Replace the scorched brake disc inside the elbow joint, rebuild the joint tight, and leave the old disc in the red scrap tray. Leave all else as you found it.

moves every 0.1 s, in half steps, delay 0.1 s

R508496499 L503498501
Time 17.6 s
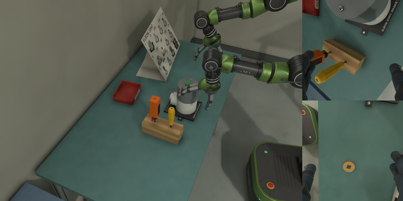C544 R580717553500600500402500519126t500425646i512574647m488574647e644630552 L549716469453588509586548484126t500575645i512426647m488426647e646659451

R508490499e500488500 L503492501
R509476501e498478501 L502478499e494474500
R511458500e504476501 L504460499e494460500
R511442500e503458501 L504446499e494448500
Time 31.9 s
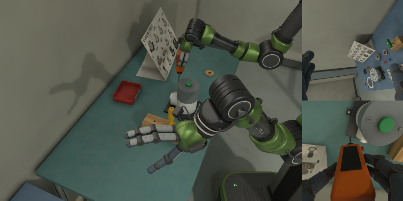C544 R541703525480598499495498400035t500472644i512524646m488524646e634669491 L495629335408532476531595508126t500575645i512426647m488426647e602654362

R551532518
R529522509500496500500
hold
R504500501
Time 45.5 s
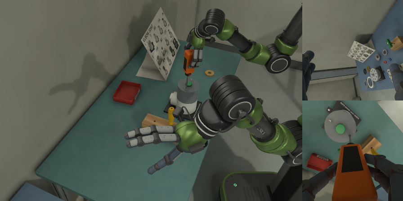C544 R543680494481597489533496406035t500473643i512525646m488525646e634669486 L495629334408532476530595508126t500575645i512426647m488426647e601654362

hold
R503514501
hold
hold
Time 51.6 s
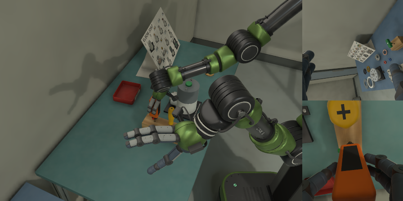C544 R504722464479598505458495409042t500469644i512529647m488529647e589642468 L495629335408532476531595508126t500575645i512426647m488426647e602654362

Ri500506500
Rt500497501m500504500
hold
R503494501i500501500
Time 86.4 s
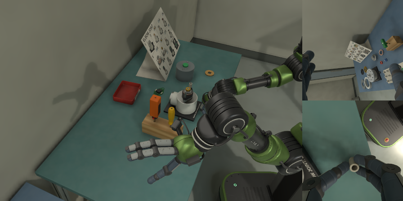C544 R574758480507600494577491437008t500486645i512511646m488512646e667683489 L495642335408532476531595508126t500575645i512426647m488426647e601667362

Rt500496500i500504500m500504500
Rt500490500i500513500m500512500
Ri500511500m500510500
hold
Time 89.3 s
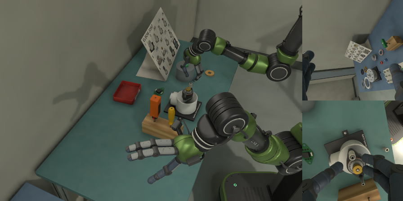C544 R551716513507600495577491437032t500475645i512524646m488524646e642683489 L495642335408532476531595508126t500575645i512426647m488426647e601667362

hold
R502514499
R502528499t500503500i500498500m500497500
R502544499t500502500
R502548499t500501500i500499500m500498500
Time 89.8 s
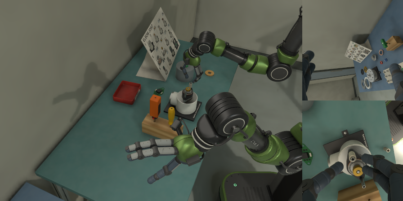C544 R551720513507600494577491437029t500477645i512523646m488522646e643683489 L495642335408532476531595508126t500575645i512426647m488426647e601667362

R502546499t500505499i500495499m500496499
R502538499t500500501i500499500m500499500
R502522499t500504499i500497499m500496499
Rt500500501i500500501m500499500
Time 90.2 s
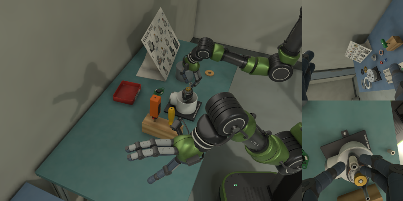C544 R551727512507600494577491437025t500478645i512520646m488520646e644683489 L495642335408532476531595508126t500575645i512426647m488426647e601667362

Rt500499501i500501501m500501501
Rm500502501
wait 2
Rt500506500i500495500m500495500
hold
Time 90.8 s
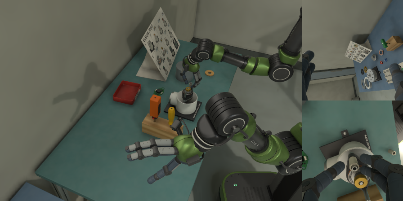C544 R551727512507600495577491437025t500479646i512520647m488520647e645683488 L495642335408532476531595508126t500575645i512426647m488426647e601667362

Rt500506500i500495500m500495500
Rt500506500i500495500m500495500
Rt500506500i500495500m500495500
Rt500506500i500495500m500495500
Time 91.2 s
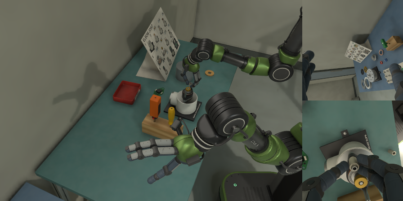C544 R551727512507600495577491437010t500486646i512514647m488514647e645683488 L495642335408532476531595508126t500575645i512426647m488426647e601667362

Rt500501500i500495500m500494500
R503500501t500502499i500499499m500499499
Rt500506497i500496498m500497498
Rt500511495i500494497m500495497
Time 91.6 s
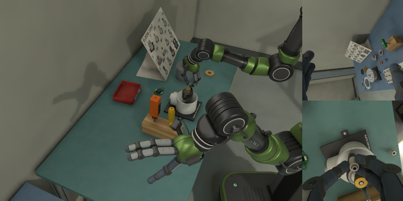C544 R551727512507600495577491437008t500487646i512512647m488512647e645683488 L495642335408532476531595508126t500575645i512426647m488426647e601667362

Rt500512495i500492497m500492497
hold
Ri500492497
hold
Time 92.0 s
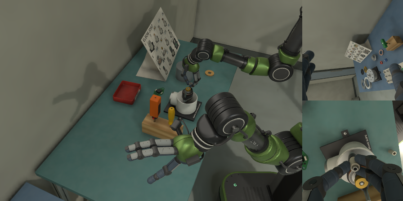C544 R550727512507600495577491437005t500489645i512512646m488511646e645683488 L495642335408532476531595508126t500575645i512426647m488426647e601667362

hold
R503490501
R503478501
R503464501
R503456501
R503450501
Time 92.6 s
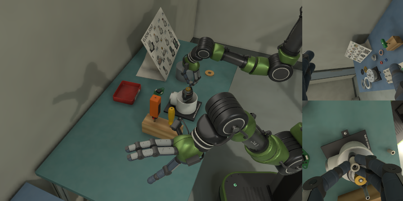C544 R550723513507600495577491437005t500489645i512512646m488511646e644683489 L495642335408532476531595508126t500575645i512426647m488426647e601667362

R506450500
R531464497
R561486493
R590518491
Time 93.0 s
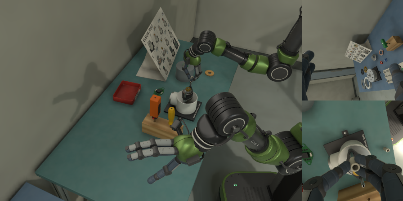C544 R553716512507600495577491437005t500489645i512512646m488511646e646684488 L495642335408532476531595508126t500575645i512426647m488426647e601667362

R605546490
R605572490
R594590489
R578604491
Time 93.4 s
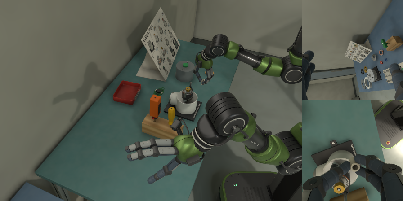C544 R570724511507600495577491437005t500489645i512512646m488511646e665683484 L495642335408532476531595508126t500575645i512426647m488426647e601667362

R564612494
R547614496
R533610497
R520594497
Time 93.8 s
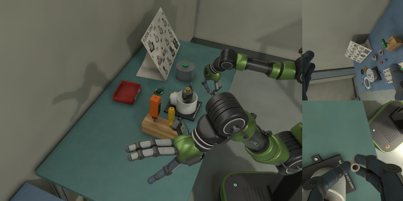C544 R580744509507600494577491437005t500489645i512512646m488511646e674682482 L495642335408532476531595508126t500575645i512426647m488426647e601666362

R513574500
R506554500
R503538501
R502522499
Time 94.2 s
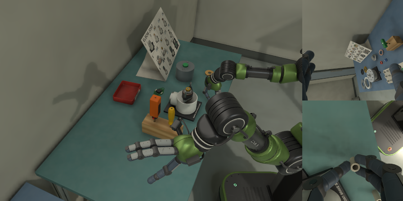C544 R582756509507600494577491437005t500489645i512512646m488511646e674682482 L495642335408532476531595508126t500575645i512426647m488426647e601666362

hold
hold
hold
Rt500505498i500496498m500496498
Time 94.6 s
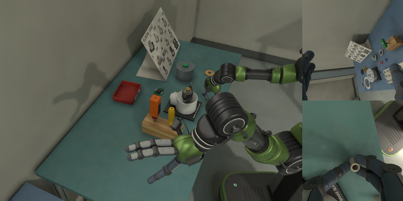C544 R582758509507600495577491437006t500489645i512512646m488511646e674682482 L495642335408532476531595508126t500575645i512426647m488426647e601666362

Rt500501500i500499500m500499500
Rt500498500i500501500m500502500
Rt500497500i500503500m500503500
Rt500496500i500504500m500504500
Rt500491500i500508500m500508500
Rt500490500i500510500m500510500
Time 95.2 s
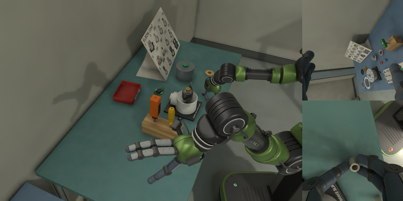C544 R582758509507600495577491437015t500484646i512517647m488516646e674682482 L495642335408532476531595508126t500575645i512426647m488426647e601666362

Rt500492500i500507500
hold
Rt500498500
R501492502
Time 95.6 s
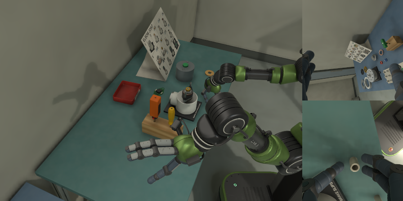C544 R582758509507600495577491437030t500476646i512523647m488523646e674682482 L495642335408532476531595508126t500575645i512426647m488426647e601666362

R501480502
R503464501
R502452499
R499434498501506502500
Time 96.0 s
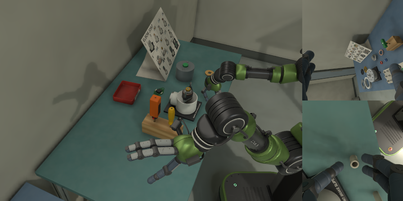C544 R582753509507600495577491437031t500476646i512524647m488524646e675682482 L495642335408532476531595508126t500575645i512426647m488426647e601666362

R493414498503514501500
R480398497503524501500
R462390495503532503500
R443392491503538503500
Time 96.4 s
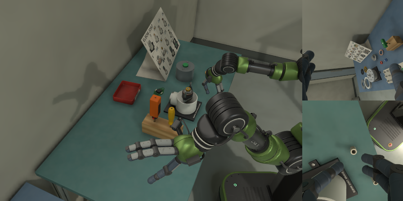C544 R578737508505600495569493428031t500475646i512524647m488524646e673682483 L495642335408532476531595508126t500575645i512426647m488426647e601666362

R428400488505542502500
R414410484505542502500
R405422483505542502500
R400438483503540503500
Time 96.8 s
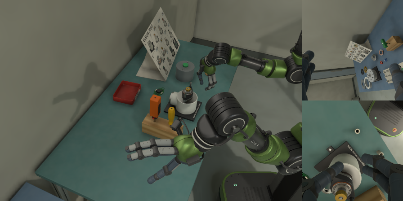C544 R564721506502600498549497413031t500475646i512524647m488524646e656684486 L495642335408532476531595508126t500575645i512426647m488426647e601666362

R402456482503536503500
R416478486503528503500
R441502489503520503500
R466514493503512501500
